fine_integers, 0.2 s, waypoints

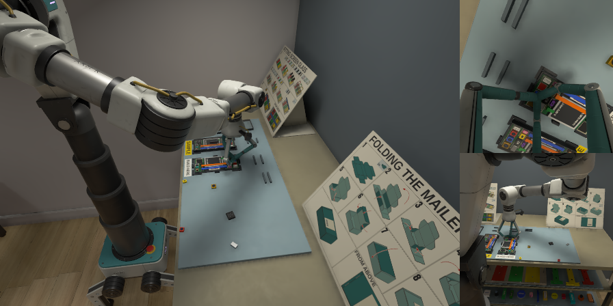R 507 -27 -3, 0 0 -100, -100 0 0, 0, tips 0 -3 164, 5 3 164, -4 4 164. Base. Camera 432 -774 633, 6 79 -61, 99 -11 -4
50749,-2728,-264,-22194,22165,4,0,0,-252,16356,523,313,16421,-370,353,16448,0,0,0

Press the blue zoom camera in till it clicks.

50560,-2936,-163,-22250,22218,-13,1369,0,1078,15628,-1261,-760,15396,1505,-837,15332,-2,9,-1
